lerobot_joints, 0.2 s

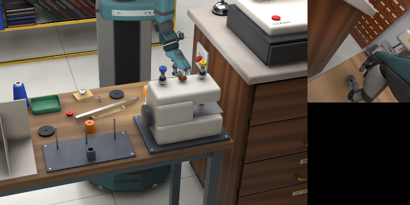R joints -29 42 135 -34 0, 421 220 31, 0 0 -100, 87 49 0, 20, tips 17 22 107, 17 72 108, 6 44 74. Torso joints 641. Camera 2134 -46 1090, -83 7 -56, 8 100 2
{"j1.pos": -29.3, "j2.pos": 42.0, "j3.pos": 135.2, "j4.pos": -34.1, "j5.pos": 0.1, "grip.pos": 21, "thumb_x.pos": 16.6, "thumb_y.pos": 22.4, "thumb_z.pos": 106.6, "index_x.pos": 16.7, "index_y.pos": 72.0, "index_z.pos": 107.5, "middle_x.pos": 6.5, "middle_y.pos": 43.6, "middle_z.pos": 74.2, "t1.pos": 641.1}

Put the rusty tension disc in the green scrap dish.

{"j1.pos": -27.8, "j2.pos": 35.5, "j3.pos": 135.0, "j4.pos": -27.5, "j5.pos": 0.1, "grip.pos": 26, "thumb_x.pos": 16.6, "thumb_y.pos": 19.0, "thumb_z.pos": 106.6, "index_x.pos": 16.7, "index_y.pos": 74.5, "index_z.pos": 107.5, "middle_x.pos": 6.5, "middle_y.pos": 43.8, "middle_z.pos": 73.7, "t1.pos": 641.1}
